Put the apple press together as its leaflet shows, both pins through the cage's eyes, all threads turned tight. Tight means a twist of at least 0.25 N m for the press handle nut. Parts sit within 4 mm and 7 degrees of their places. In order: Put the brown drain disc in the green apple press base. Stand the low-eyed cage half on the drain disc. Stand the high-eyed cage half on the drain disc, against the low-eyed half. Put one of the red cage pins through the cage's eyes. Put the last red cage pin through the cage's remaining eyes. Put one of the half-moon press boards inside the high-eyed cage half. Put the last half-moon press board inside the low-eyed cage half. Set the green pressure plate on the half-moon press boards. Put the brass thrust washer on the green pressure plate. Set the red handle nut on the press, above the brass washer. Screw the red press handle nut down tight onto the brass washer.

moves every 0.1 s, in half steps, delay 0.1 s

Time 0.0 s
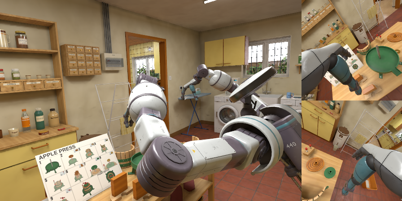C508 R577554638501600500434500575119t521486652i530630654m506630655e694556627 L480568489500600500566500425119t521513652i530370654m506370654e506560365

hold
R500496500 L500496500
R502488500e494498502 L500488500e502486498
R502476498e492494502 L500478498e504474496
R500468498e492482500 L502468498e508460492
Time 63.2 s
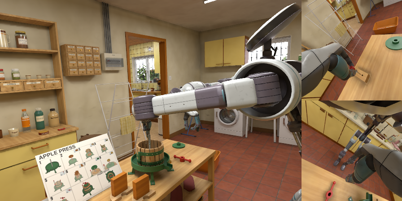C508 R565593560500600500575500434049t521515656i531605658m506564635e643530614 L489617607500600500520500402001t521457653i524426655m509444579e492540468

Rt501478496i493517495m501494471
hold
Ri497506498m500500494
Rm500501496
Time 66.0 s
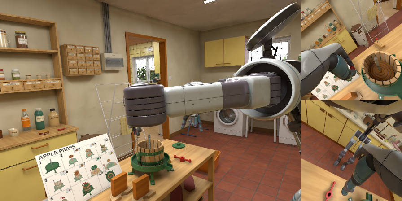C508 R565594560500600500575500434085t522486652i522630653m508554593e643530613 L475586519501600502566501425001t522457653i524426655m509444579e495522383

L498512496
L500502500498498500500
hold
L502500502500500500500
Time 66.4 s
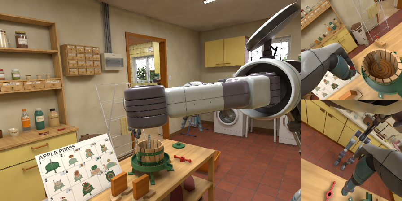C508 R565593560500600500575500434085t522486652i522630653m508554593e643529613 L475588518501600502567500426001t522457653i524426655m509444579e496523382

L500500500
hold
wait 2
L502502502
L504506504
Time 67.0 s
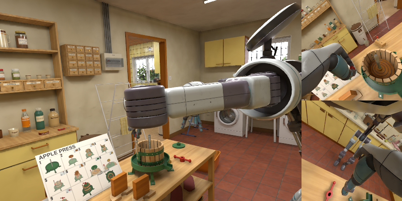C508 R565593560500600500575500434085t522486652i522630653m508554593e643529613 L475588518501600502567501426001t522457653i524426655m509444579e496523382

L506508506500500502500
L508508506
L508508504
L506508504
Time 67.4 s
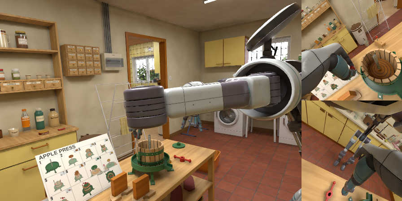C508 R565594560500600500575500434085t522486652i522630653m508554593e643529613 L476590519500600502567501426001t522457653i524426655m509444579e495524383

L504508504
L502508502
L500510500
L500512500
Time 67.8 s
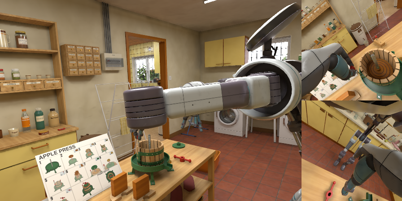C508 R565593560500600500575500434085t522486652i522630653m508554593e643529613 L477591520500600502567501426001t522457653i524426655m509444579e495524384

L500512500
L500512500
L500512500
L500512500
